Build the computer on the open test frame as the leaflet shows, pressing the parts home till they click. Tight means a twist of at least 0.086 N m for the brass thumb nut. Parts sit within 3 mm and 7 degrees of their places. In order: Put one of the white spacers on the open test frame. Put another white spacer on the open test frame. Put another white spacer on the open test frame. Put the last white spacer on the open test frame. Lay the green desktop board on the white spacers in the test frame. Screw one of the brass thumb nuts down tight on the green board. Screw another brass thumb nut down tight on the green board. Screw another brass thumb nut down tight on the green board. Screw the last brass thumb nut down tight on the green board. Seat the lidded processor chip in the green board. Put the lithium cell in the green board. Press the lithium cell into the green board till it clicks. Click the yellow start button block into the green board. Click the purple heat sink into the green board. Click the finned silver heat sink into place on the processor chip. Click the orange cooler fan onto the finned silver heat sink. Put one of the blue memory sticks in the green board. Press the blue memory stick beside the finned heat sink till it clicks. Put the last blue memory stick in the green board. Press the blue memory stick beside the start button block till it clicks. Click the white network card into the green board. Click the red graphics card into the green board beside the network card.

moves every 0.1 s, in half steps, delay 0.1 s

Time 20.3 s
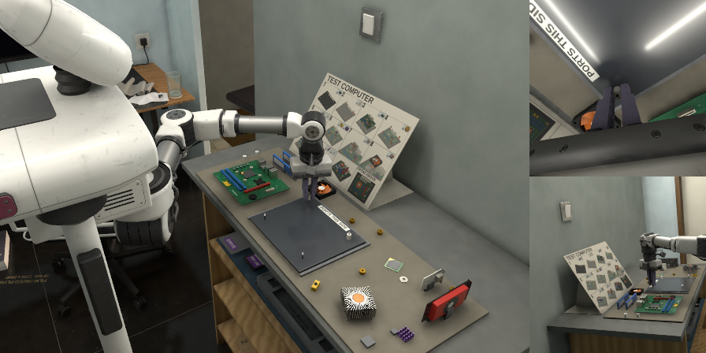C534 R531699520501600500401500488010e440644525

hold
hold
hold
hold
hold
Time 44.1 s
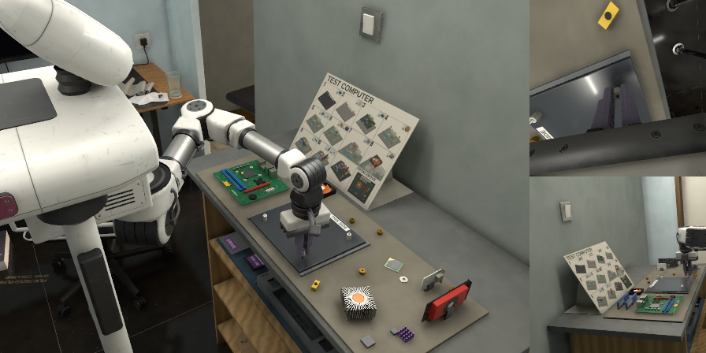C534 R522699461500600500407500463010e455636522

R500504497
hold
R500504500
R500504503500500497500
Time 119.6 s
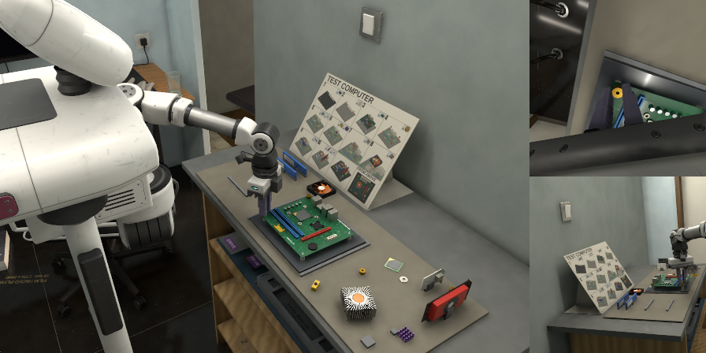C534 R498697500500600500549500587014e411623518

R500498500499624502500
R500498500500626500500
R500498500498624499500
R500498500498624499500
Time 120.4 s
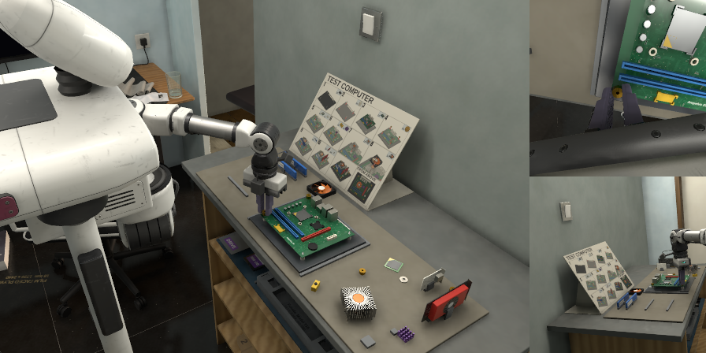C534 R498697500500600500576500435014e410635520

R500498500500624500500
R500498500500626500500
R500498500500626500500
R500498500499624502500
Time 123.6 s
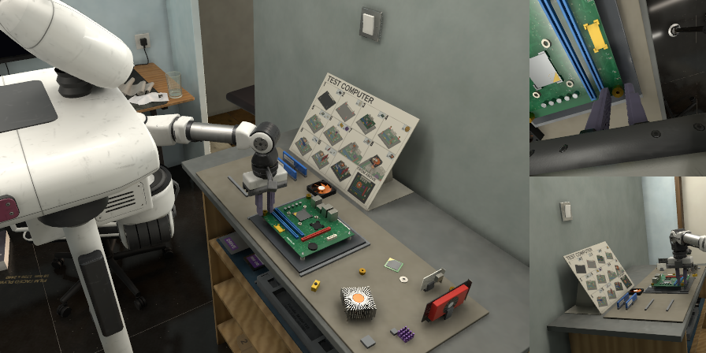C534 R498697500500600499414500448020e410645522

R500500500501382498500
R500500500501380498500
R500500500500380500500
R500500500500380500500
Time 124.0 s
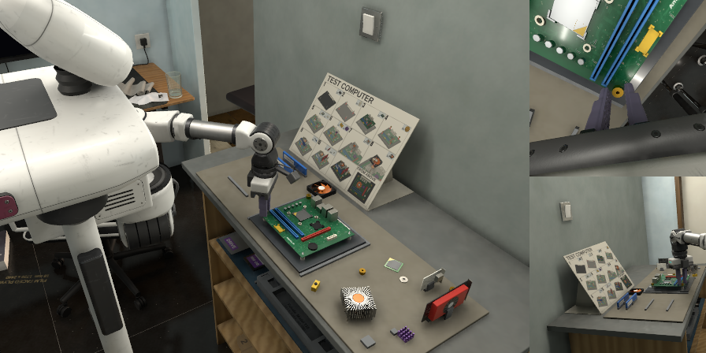C534 R498697500500600500483500401020e410642521

R500500500500382500500e500484497
R500500500500390500479
R500500500500428500500
hold
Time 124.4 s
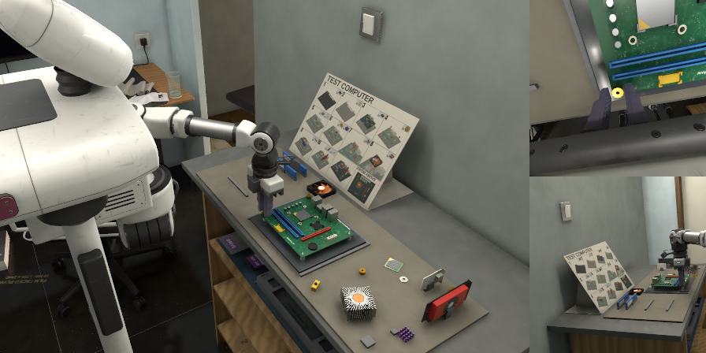C534 R498697500500600499559500419020e410638521

hold
R500500500500500500500
hold
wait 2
R500500500500542500500
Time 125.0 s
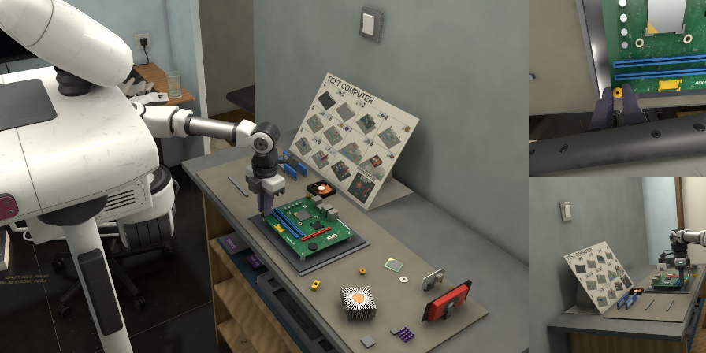C534 R498697500500600499563500422013e410637521

R500500500500586500500
R500500500500606500500
R500500500500606500500
R500500500500606500500e500522503
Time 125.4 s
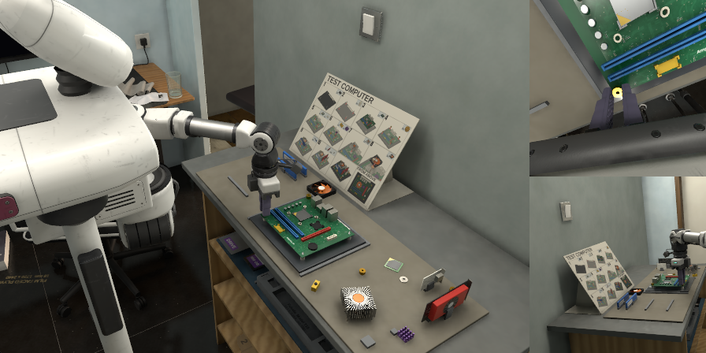C534 R498697500500600500520500402013e410639521

R500500500500608500500
R500500500500608500500
R500500500500608500500
R500500500500608500500
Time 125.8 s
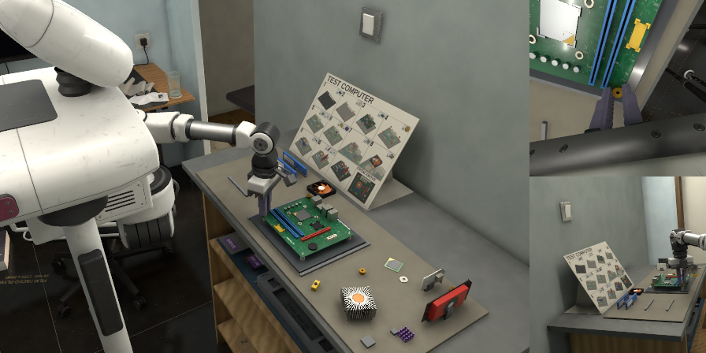C534 R498697500500600500446500416013e410643521

R500500500499606502500
R500500500499606502500
R500500500499608502500e500520503
R500500500499608502500
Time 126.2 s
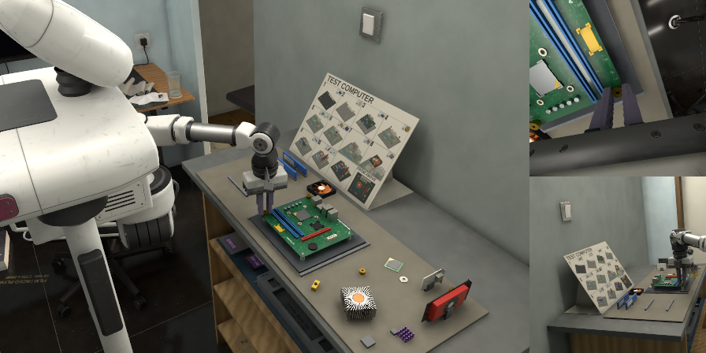C534 R498697500500600500403500477013e410646522

R500500500499608502500
R500500500500608500500
R500500500500478500500
hold
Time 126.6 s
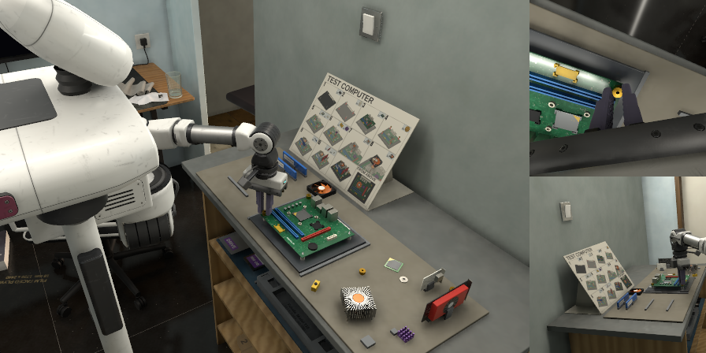C534 R498697500500600500414500551013e411649522

hold
hold
hold
R500500500500524500500
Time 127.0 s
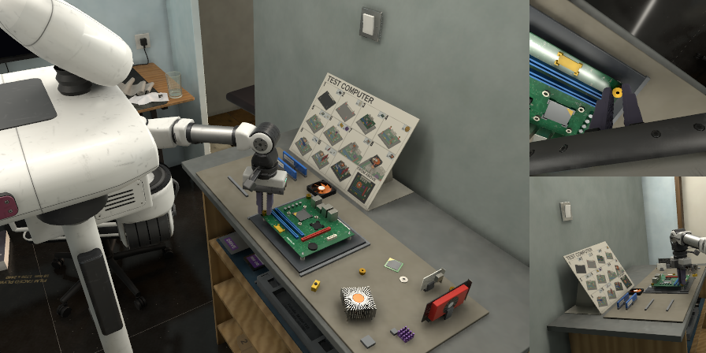C534 R498697500500600500403500525013e411648522

R500500500500544500500
R500500500500536500500
R500500500500516500500
hold
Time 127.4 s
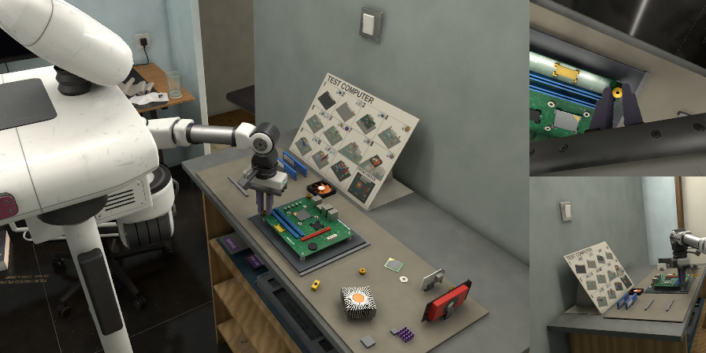C534 R498697500500600500410500543013e411648522

hold
R500500500500502500510
R500500500500502500508
hold
hold
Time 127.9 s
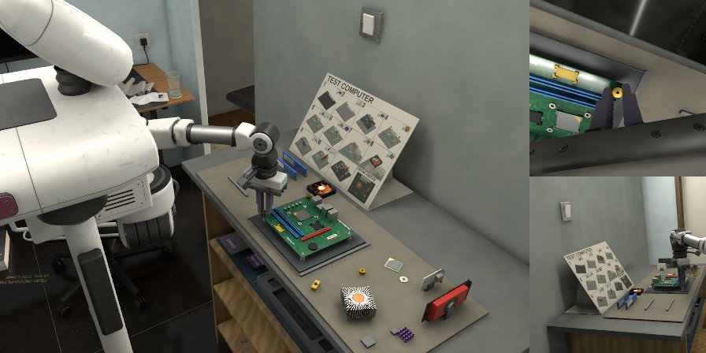C534 R498697500500600500411500545013e411648522

hold
hold
hold
hold
R505484496500494500500
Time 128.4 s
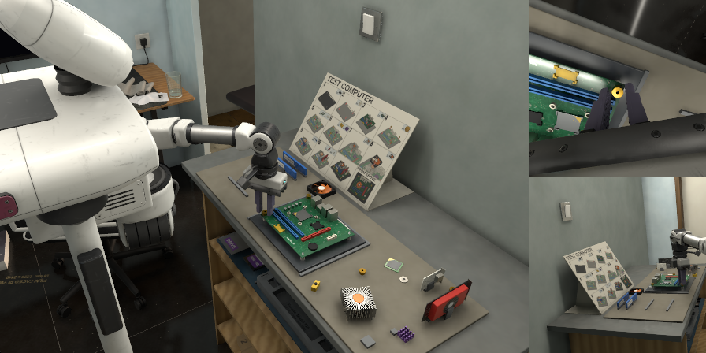C534 R498697500500600500411500546021e411648522

R514468488500484500500
R537470468500460500500
R562482449500434500504
R577492435500420500500
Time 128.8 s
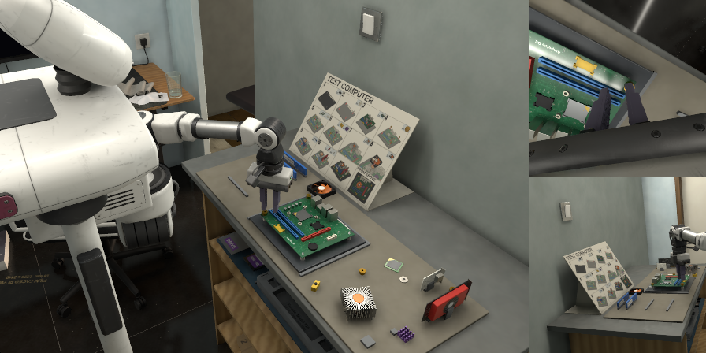C534 R504692496500600500404500527021e415645523

R581496433500416500500
R581498433500414500500e606480503
R580498435501414498500
R578500434501414498500
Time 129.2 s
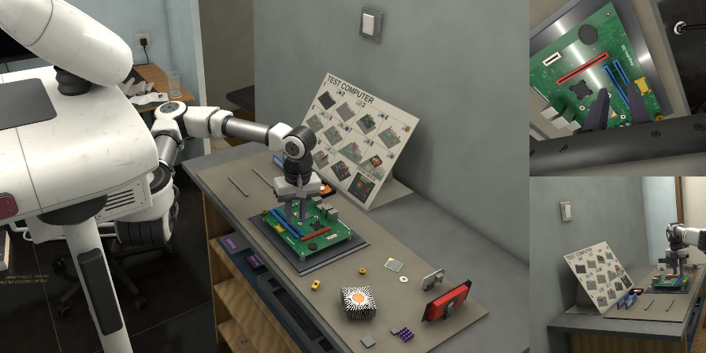C534 R520691482499600500406499467025e438639525

R579500432501414498500
R581502433500412497500
R581504433500412497500
R578508434500414500500
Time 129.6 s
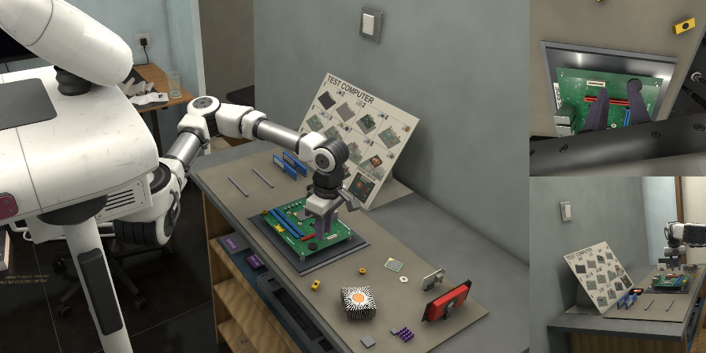C534 R537692468500600500443500418025e460633520

R578512434500416500500
R574520438501418498500
R568526444500426497500
R547530461500448497500
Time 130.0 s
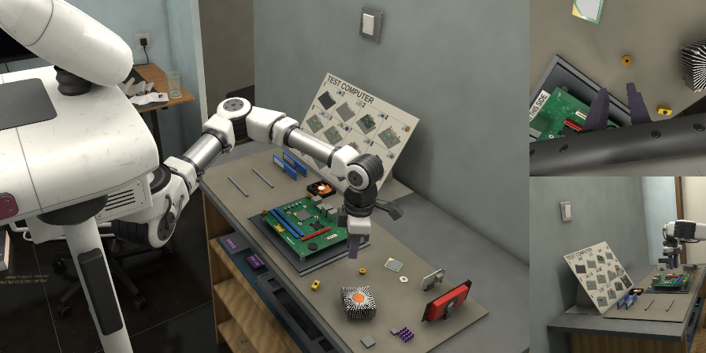C534 R553695454499600500499500400025e480631511

R527530478501470498500
R510520493
R503508500498496499500
R499500502498500499500
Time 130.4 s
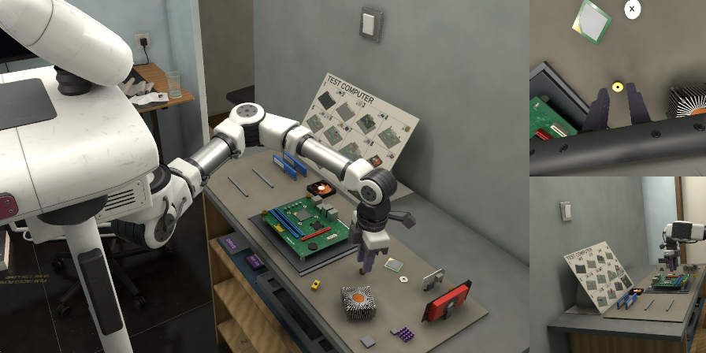C534 R558700450500600500518501402025e488632507

hold
hold
R500500500
R500506500
R498518499
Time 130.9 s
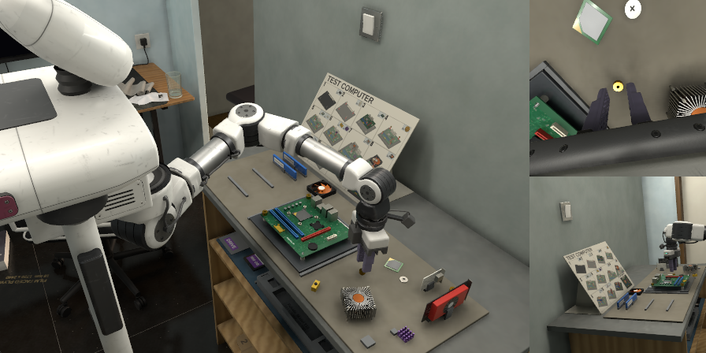C534 R558700450500600500518500402025e487633507

R498526499
R500526500
R500518500
hold
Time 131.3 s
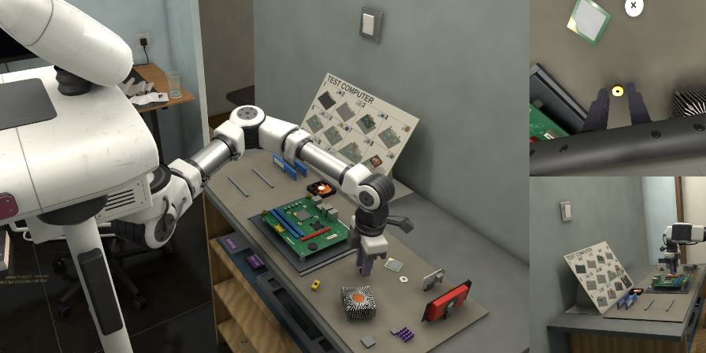C534 R558704450500600500518500402025e488635507

hold
R500500500500500500474
hold
hold
hold
